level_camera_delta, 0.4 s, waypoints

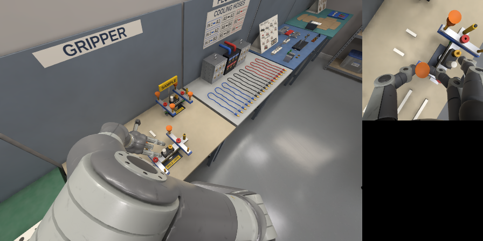R -194 689 348, 15 92 35, 96 -4 -29, 23, tips 0 -25 175, 30 94 176, 0 21 177, -30 95 176. Base. Camera 1725, 0 80 59, 100 0 0

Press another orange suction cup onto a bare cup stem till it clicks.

R499502501500500499488t500510497i500500500m500486494r500501500 B500500500
